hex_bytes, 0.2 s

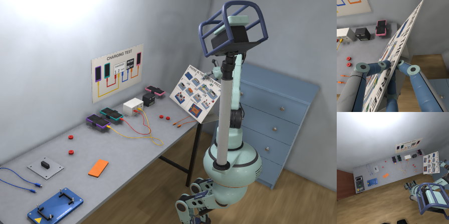R 368 834 1913, -66 66 36, 73 48 48, 0, tips 0 -14 144, 4 0 145, -5 -1 145. Base. Camera 1072, 6 51 86, 99 -11 0

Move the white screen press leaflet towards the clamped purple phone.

80B7BF7F37D48057DAD2E800800800800800800800800800800800800
